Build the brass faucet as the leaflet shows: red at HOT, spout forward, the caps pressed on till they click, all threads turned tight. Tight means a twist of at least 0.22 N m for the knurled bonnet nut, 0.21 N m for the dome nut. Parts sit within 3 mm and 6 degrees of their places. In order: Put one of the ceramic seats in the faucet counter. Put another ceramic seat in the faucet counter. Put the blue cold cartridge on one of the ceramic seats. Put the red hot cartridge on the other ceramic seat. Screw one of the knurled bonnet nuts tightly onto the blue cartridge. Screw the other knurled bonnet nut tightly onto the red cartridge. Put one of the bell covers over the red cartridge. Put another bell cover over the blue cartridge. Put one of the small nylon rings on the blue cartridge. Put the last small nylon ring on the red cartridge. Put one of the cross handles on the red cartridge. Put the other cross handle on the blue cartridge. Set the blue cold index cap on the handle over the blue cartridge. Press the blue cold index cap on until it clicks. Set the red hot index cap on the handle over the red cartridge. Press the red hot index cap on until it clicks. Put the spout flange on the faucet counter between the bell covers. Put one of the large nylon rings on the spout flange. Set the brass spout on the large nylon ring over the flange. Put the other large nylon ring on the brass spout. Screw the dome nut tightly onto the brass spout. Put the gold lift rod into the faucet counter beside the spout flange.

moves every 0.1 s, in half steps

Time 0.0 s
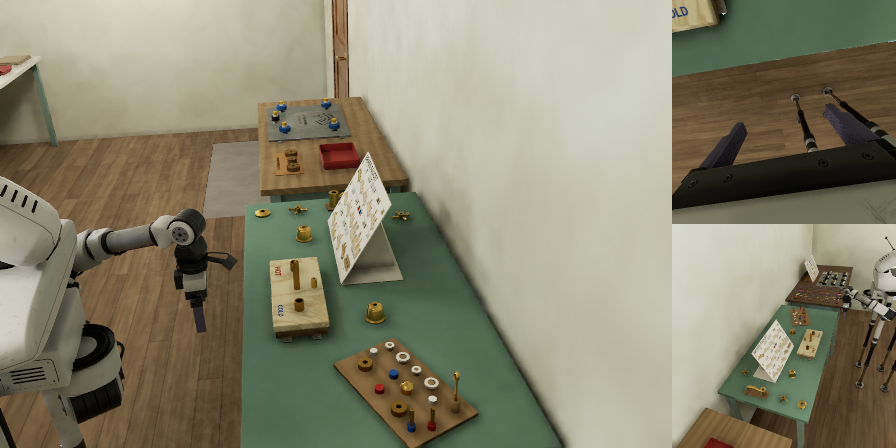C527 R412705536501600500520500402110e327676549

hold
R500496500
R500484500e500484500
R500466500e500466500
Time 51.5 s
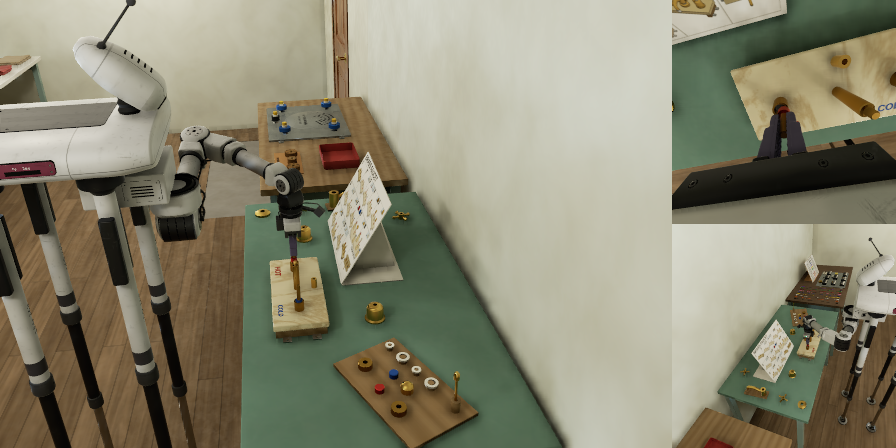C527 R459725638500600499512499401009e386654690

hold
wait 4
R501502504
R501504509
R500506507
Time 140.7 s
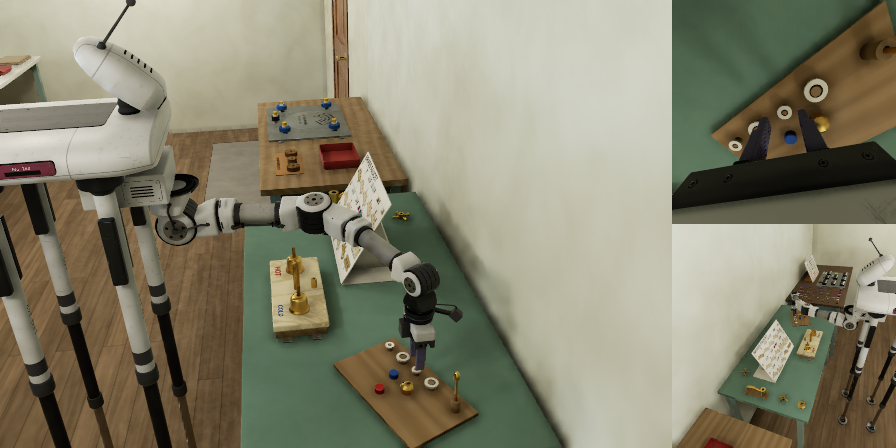C527 R538741530500600499513499401039e479672598

R499532498
R498520501
R500510500
R500504500
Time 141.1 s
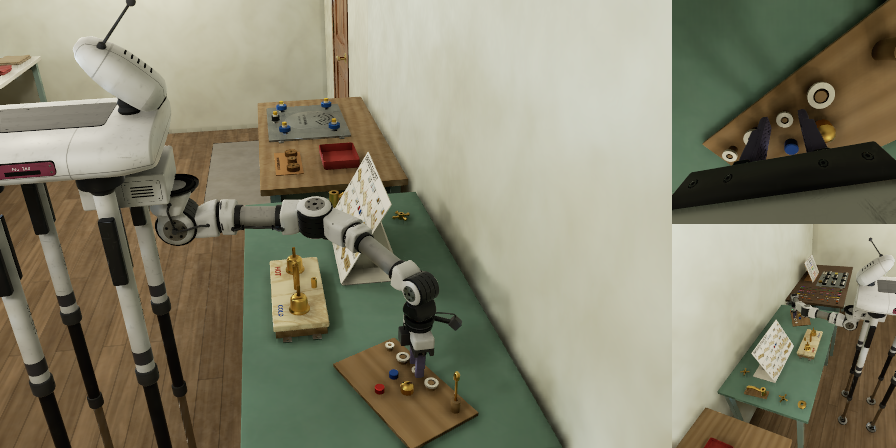C527 R538745530500600499513499401039e479674598

hold
R500500500500500500472
hold
hold
hold
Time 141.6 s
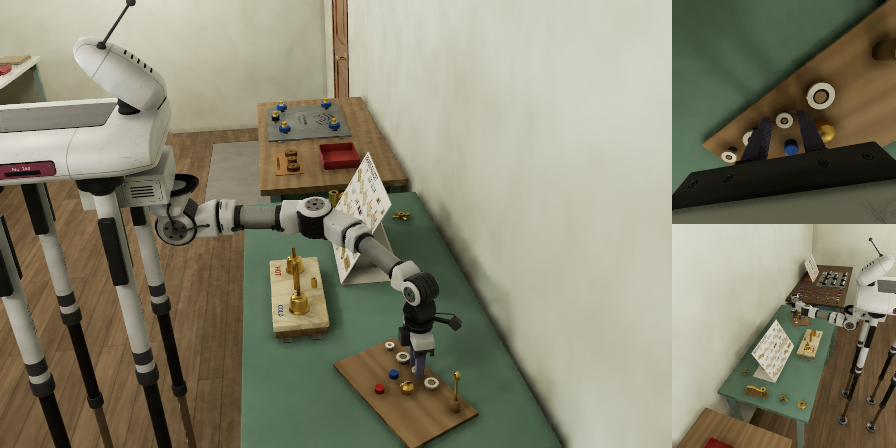C527 R538746530500600499513499401029e479674598

hold
hold
hold
hold
R495472506
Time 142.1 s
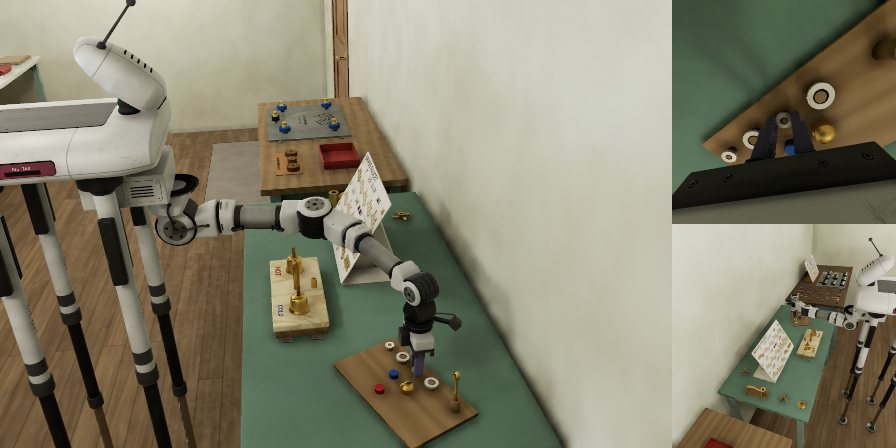C527 R538746530500600499513499401020e479674598

R484444516
R463436538
R442446560
R432456574
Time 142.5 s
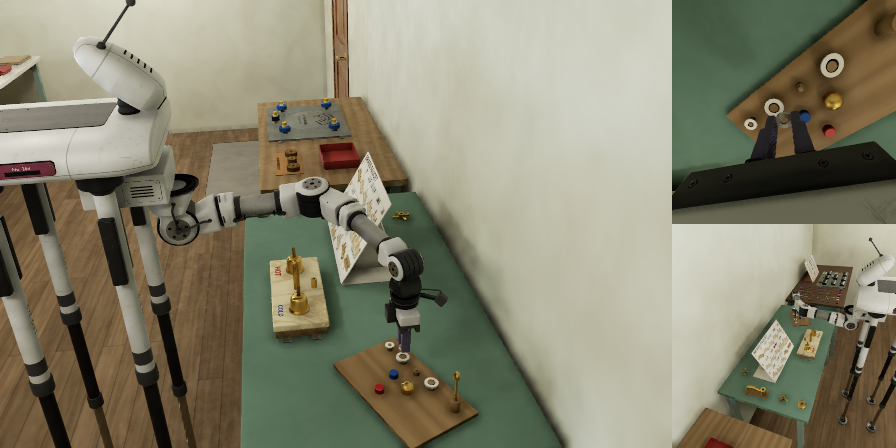C527 R529733540501600498513498401020e478666612

R426462576e473452607
R424464576e469456598
R422466577501500502500
R421468575
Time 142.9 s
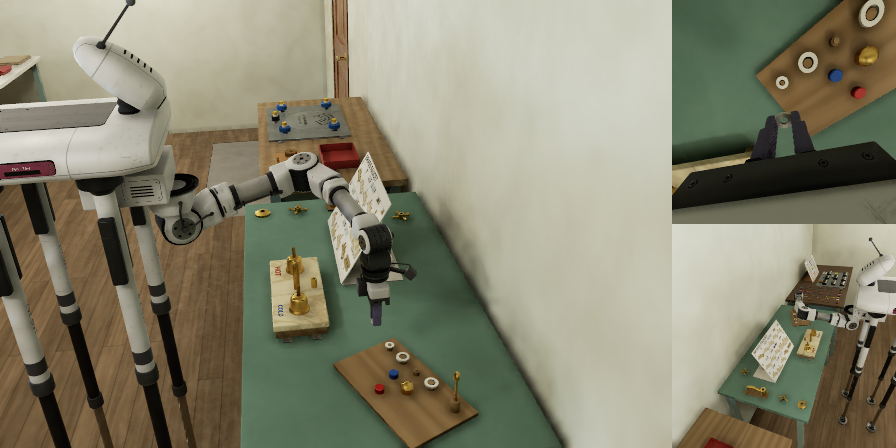C527 R513725556501600499513498401020e471657634

R419470572
R416474569
R412476567
R410480563
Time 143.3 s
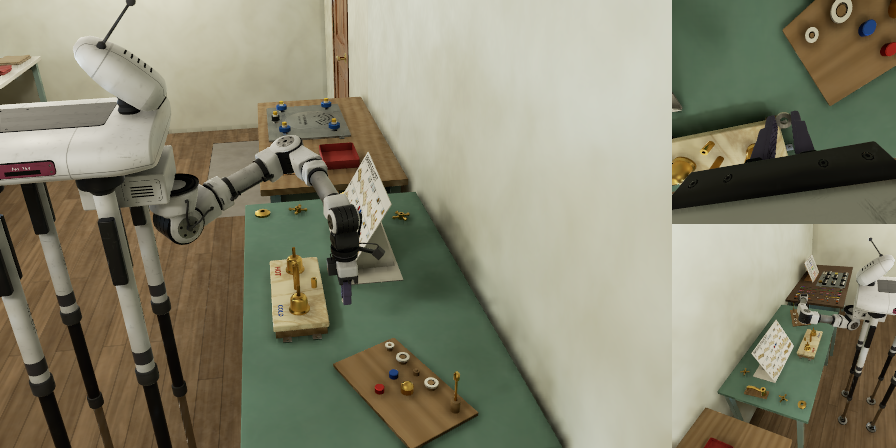C527 R494719571501600499513499401020e460650652

R406482561
R405484559
R407486558
R413488554
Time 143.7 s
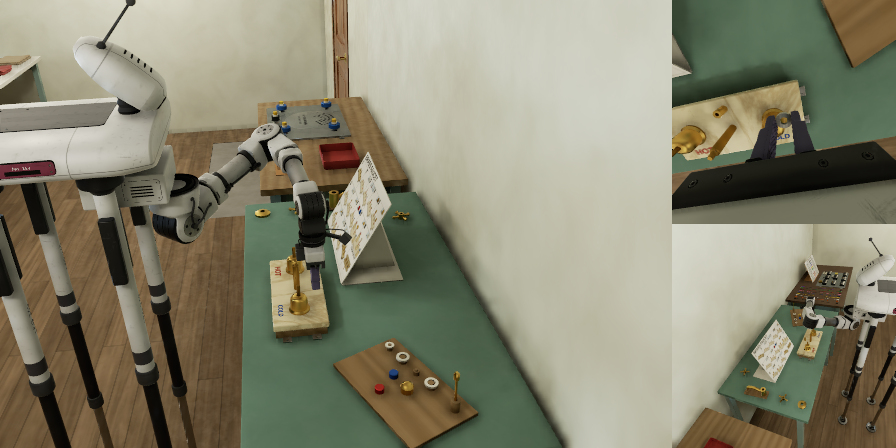C527 R477717582501600499513499401020e445647667

R425494546
R449506531
R473516517
R489512505
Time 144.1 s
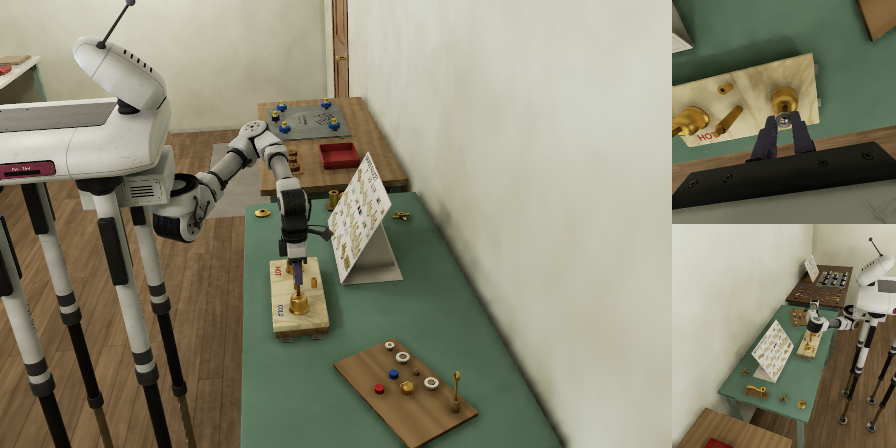C527 R465717589500600499513499401020e435647674

hold
R500500500
hold
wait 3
R500506500
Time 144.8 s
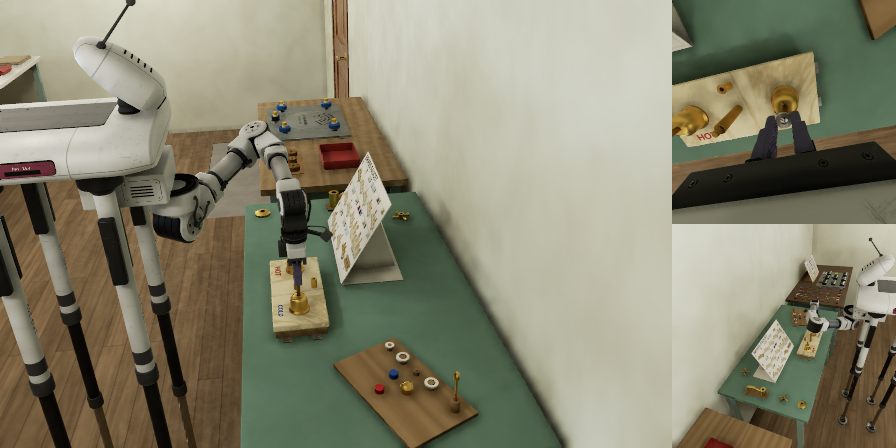C527 R465718589500600499513499401020e435647674

R500514497
R500516497
R499518498
R500528500
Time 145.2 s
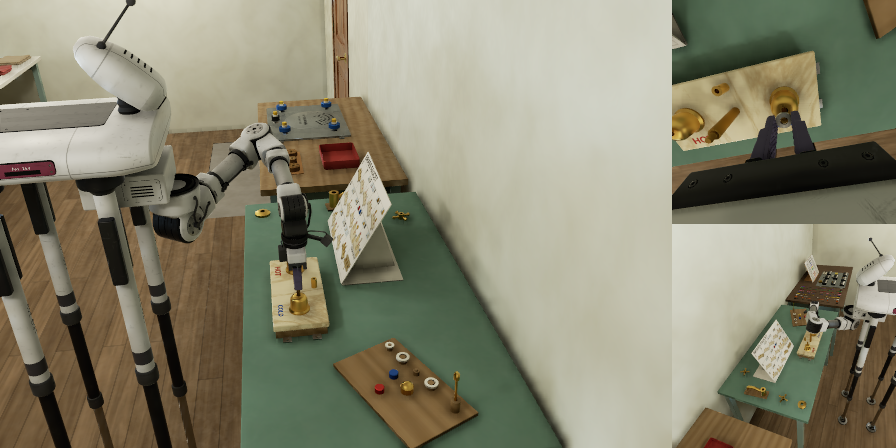C527 R464722589500600499513499401020e436648674

R500538500
R500534500
R500522500
R500510500
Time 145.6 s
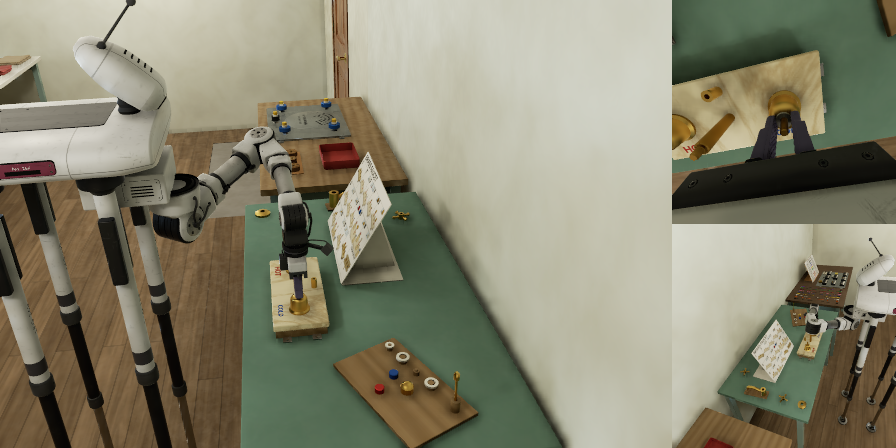C527 R465728589500600499513499401020e438651674

hold
hold
R500500500500500500515
hold
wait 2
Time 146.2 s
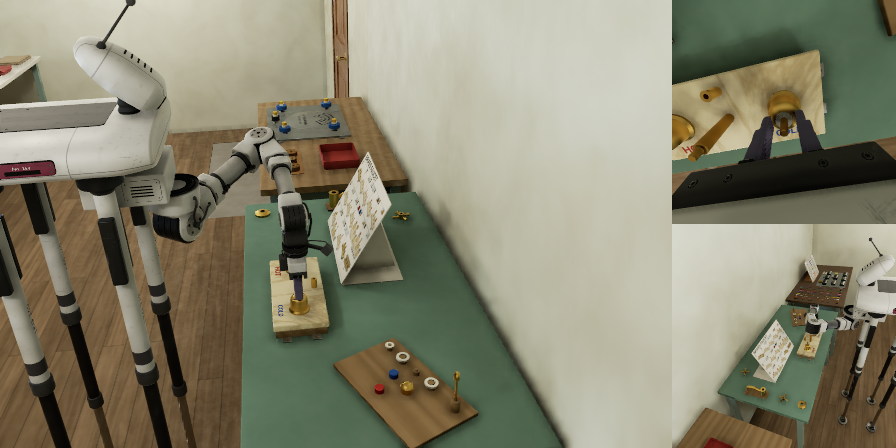C527 R464728589500600499513499401036e438651674

hold
hold
R504470499500500500504
R513442494
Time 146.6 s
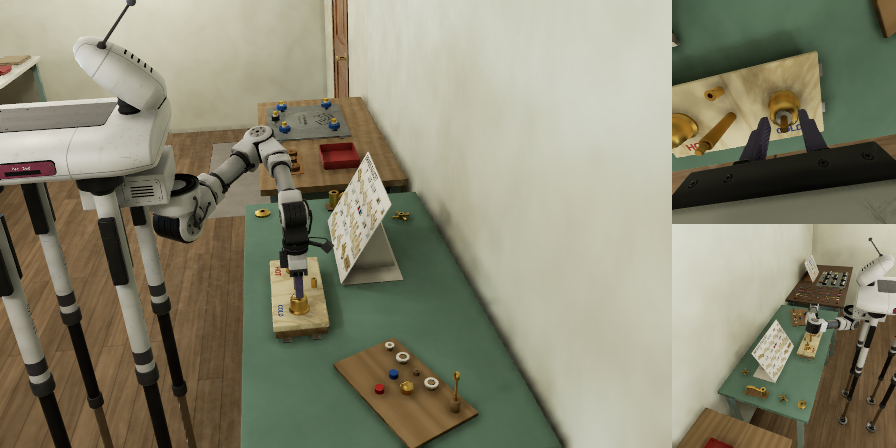C527 R465724589500600499513499401039e438650674

R540436477
R567450460
R586480449
R593508444
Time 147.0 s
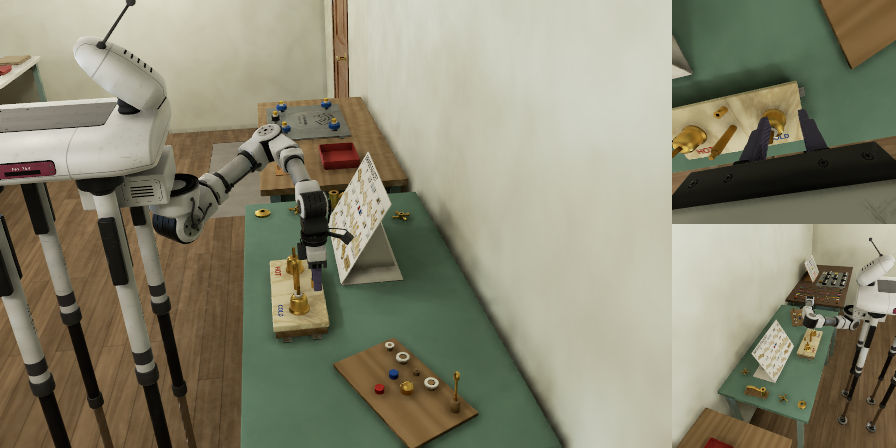C527 R480716580499600499513499401039e446647666

R595524443
R594530446
R594534446
R594536446
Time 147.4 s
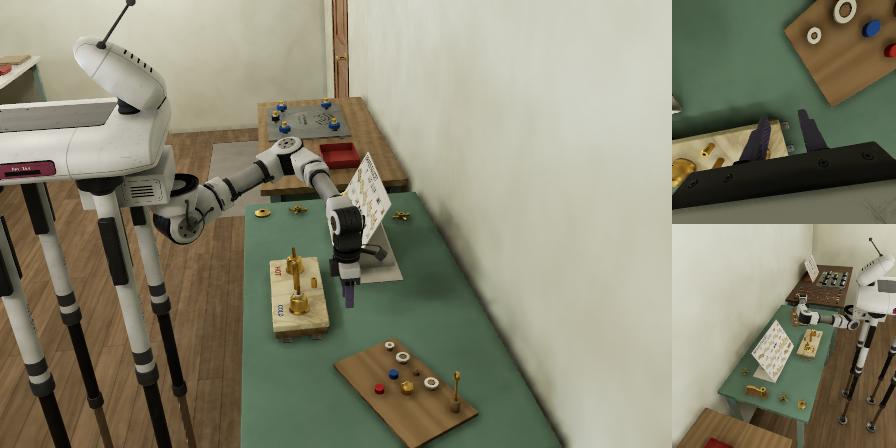C527 R500722568499600499513499401039e461652652

R594536446
R592536447
R586534452
R573534458
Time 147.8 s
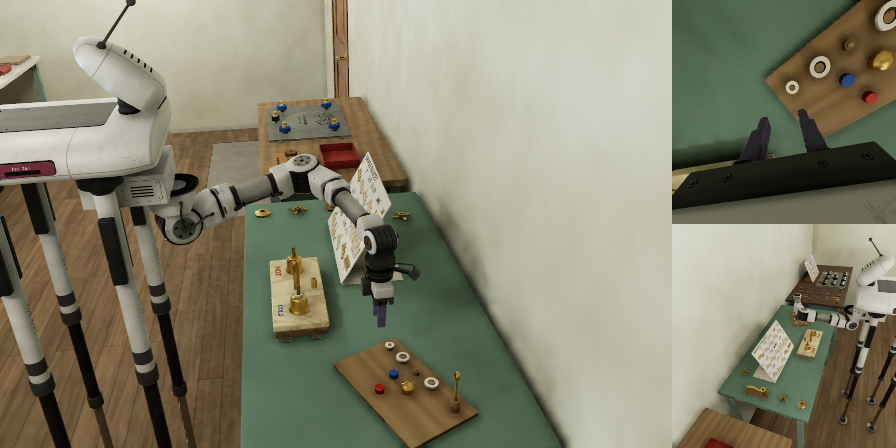C527 R519729557499600499513499401039e471659636

R549530473
R525528487
R509518496
hold
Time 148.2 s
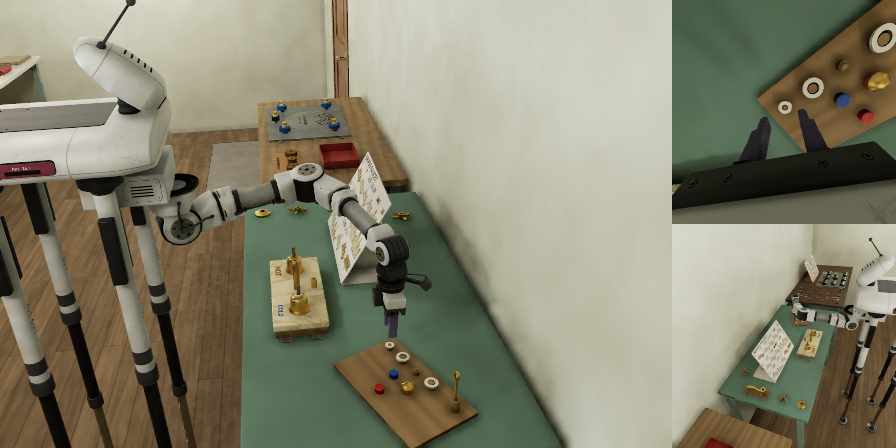C527 R524734554500600499513499401039e474663629

hold
hold
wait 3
R500520500
R499540498
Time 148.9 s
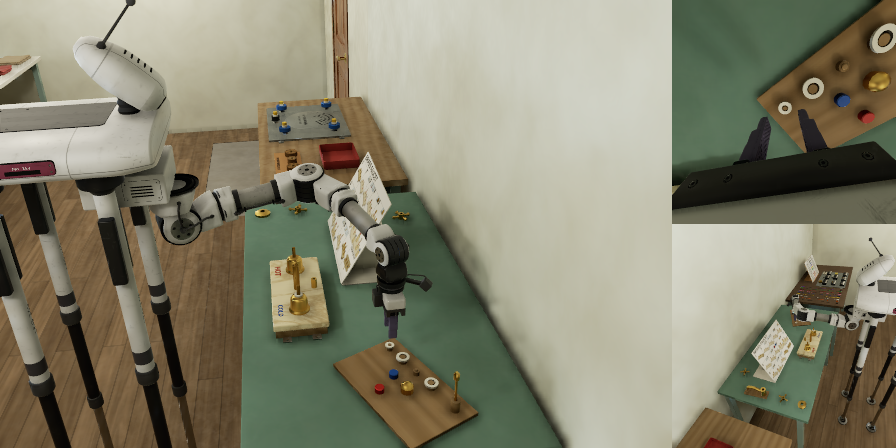C527 R524735554500600499513499401039e474664629

R499546498
R499540498
R499530498
R500520500
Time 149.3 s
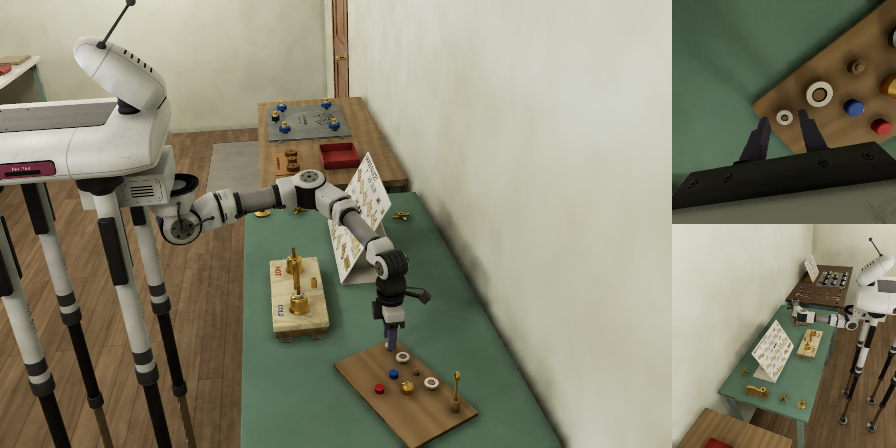C527 R524744554500600499513499401039e475668629

R500510500
hold
hold
R500500500500500500472
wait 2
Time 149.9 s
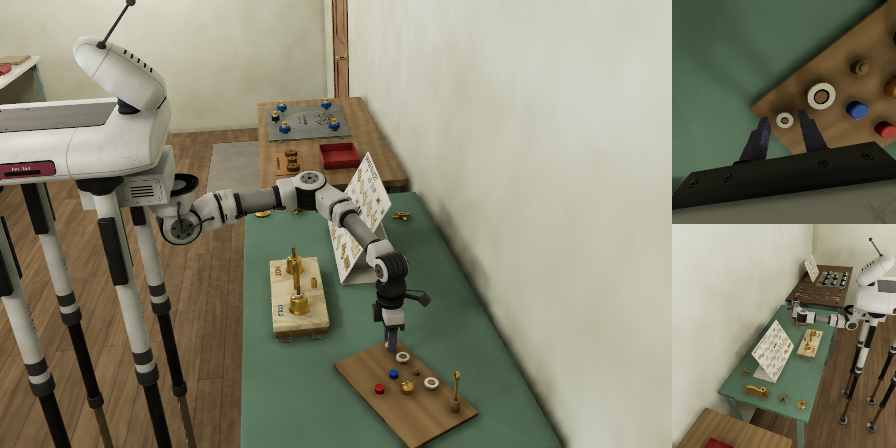C527 R524745554500600499513499401039e475669628

hold
hold
hold
hold
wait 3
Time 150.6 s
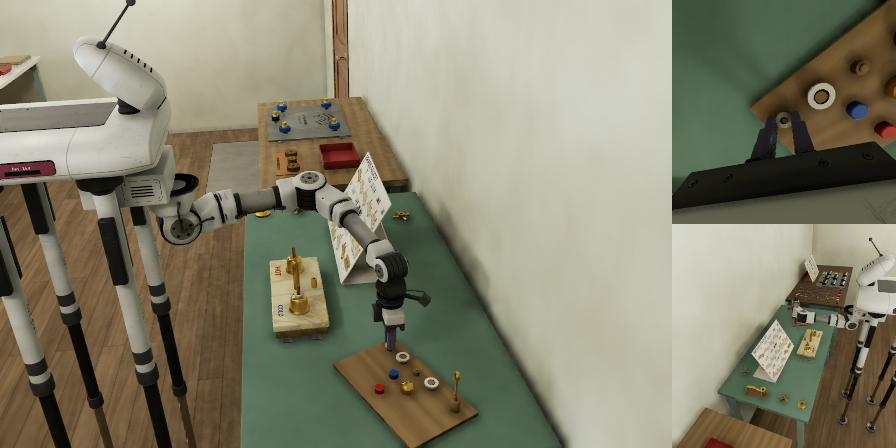C527 R524745554500600499513499401020e475669628

R498474504
R494450516
R481444545
R469452573
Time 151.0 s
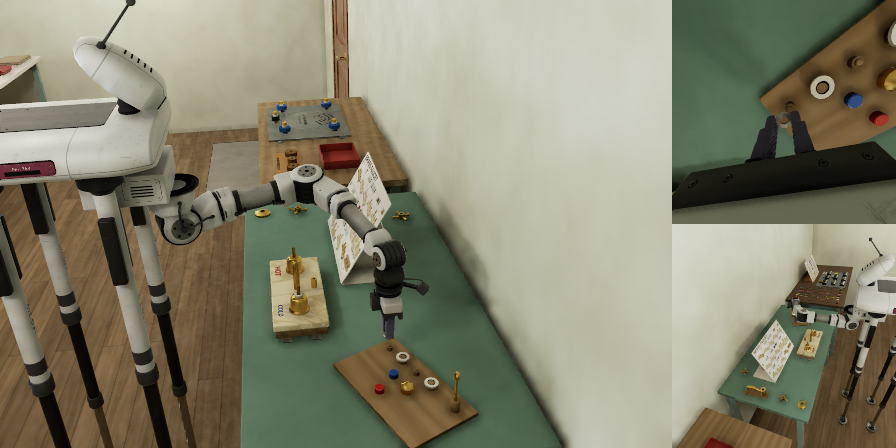C527 R522737558500600499513499401020e473664633

R463462587
R461470591
R461472594
R459474595
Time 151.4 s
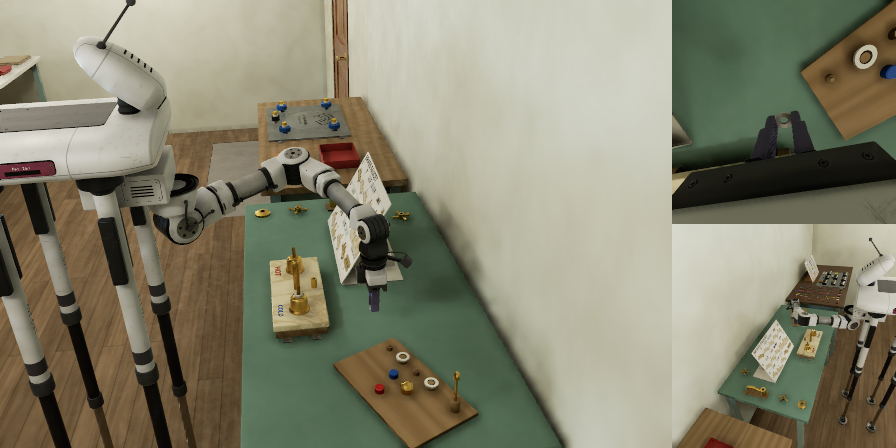C527 R514730578501600498513498401020e462658652

R458474593
R456474590e432472567
R452476588
R446476587
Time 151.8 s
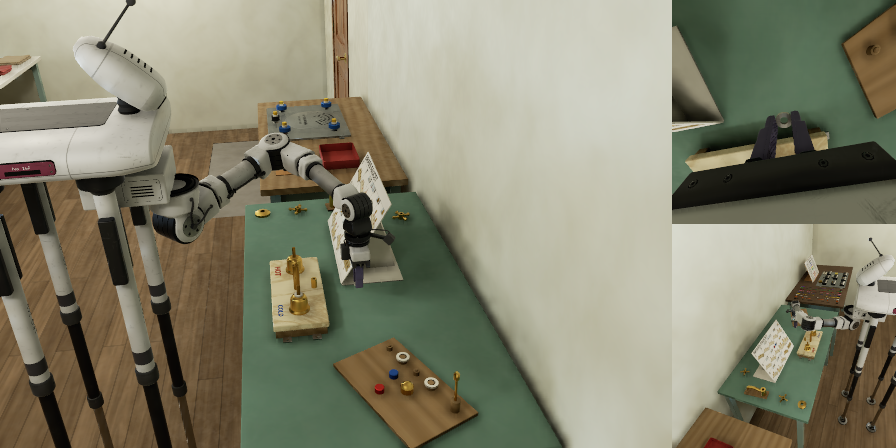C527 R504724597501600499513498401020e447653667

R442478585
R437480581
R432482577
R429482572
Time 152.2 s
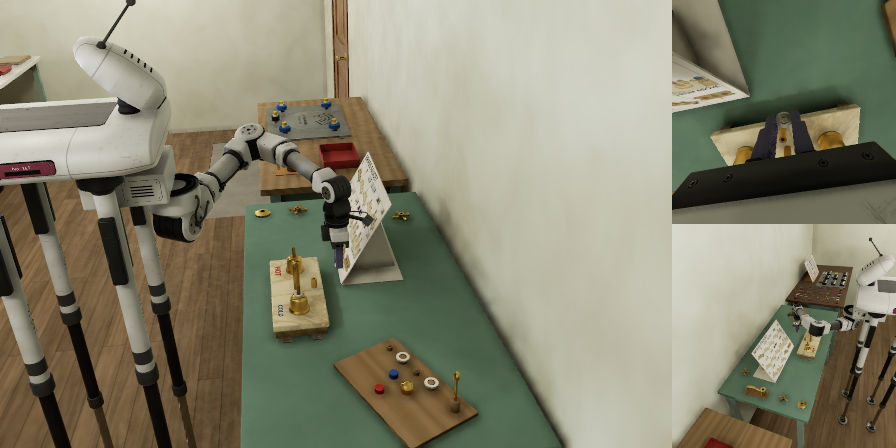C527 R491720615501600499513498401020e428650680

R423486568
R420488564
R419488562
R418490560
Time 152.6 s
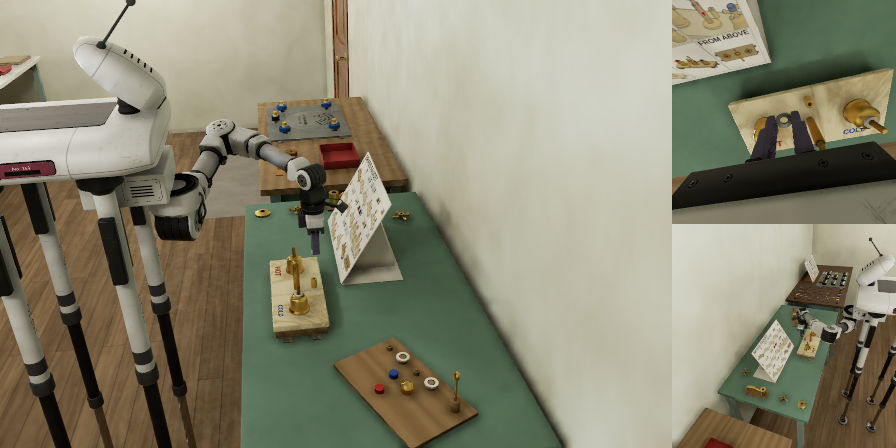C527 R474717629501600499513499401020e405649687

R425492553
R436496545
R457508530
R477516516
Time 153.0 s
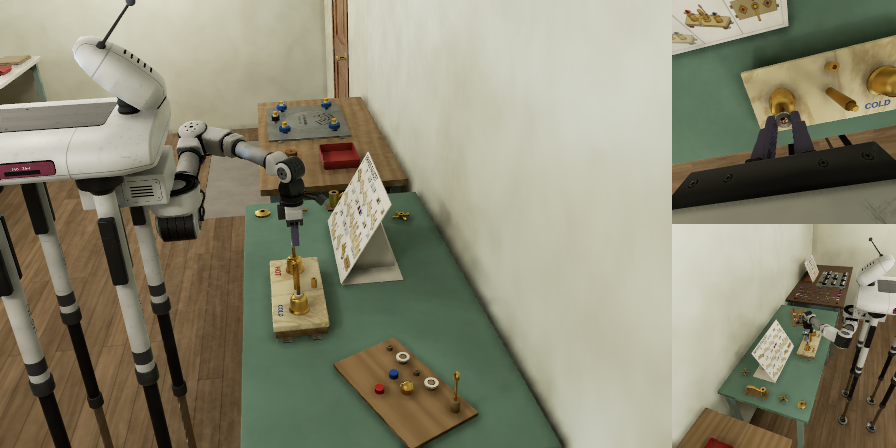C527 R461716638501600499513499401020e385650689

R492512506
R498504501
hold
hold
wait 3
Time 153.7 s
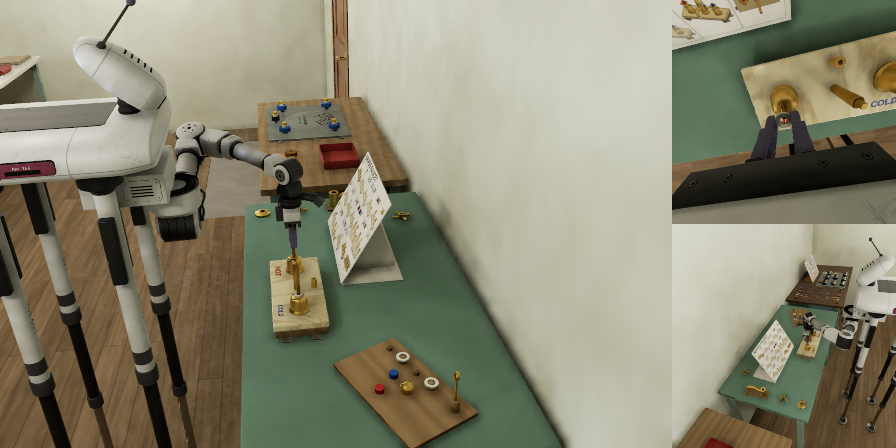C527 R459718639500600499513499401020e384651689

R502506499
R502514499
R500516500
R500518500
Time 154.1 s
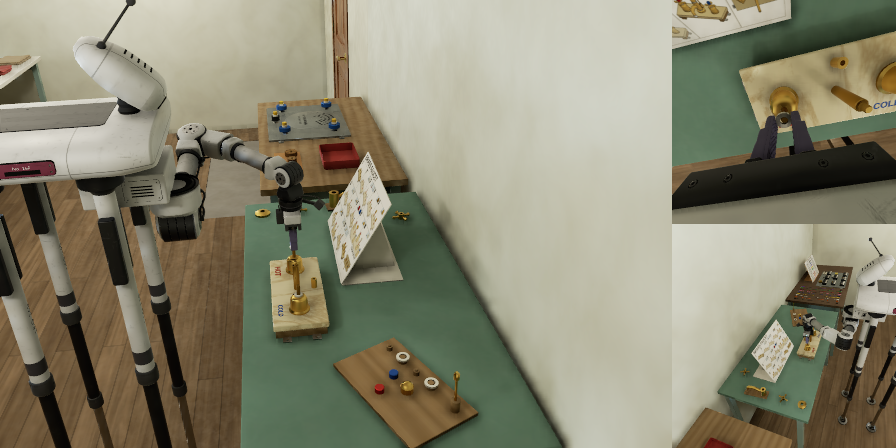C527 R459720639500600499513499401021e385652690

R499530498
R500540500
R500534500
R500520500
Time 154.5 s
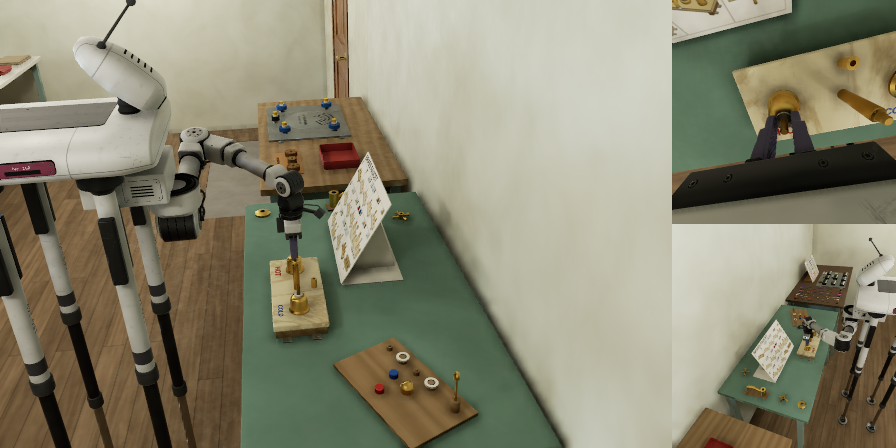C527 R459728639500600499513499401020e386655690

R500508500
hold
hold
R500502500501500502515
hold
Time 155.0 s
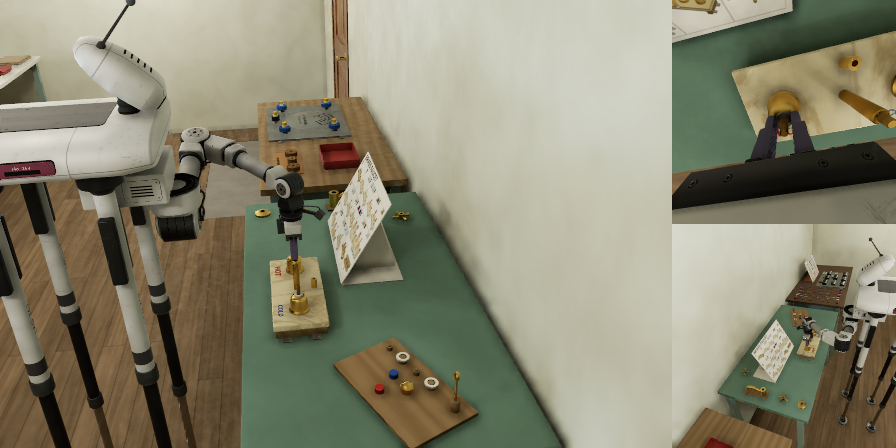C527 R459728639500600499513499401020e386655690

hold
hold
hold
hold
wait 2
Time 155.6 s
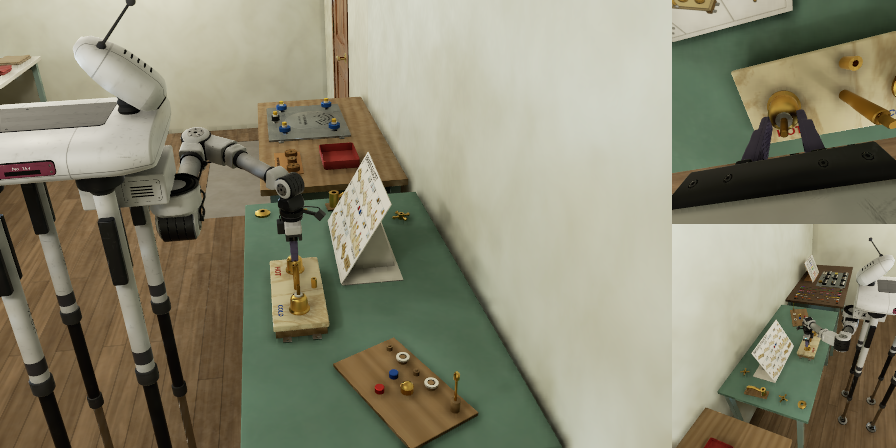C527 R459728639500600499513499401035e387655690

R500474503500492500512
R497448507500484500500
R493436522499474498500
R488438538499466498500
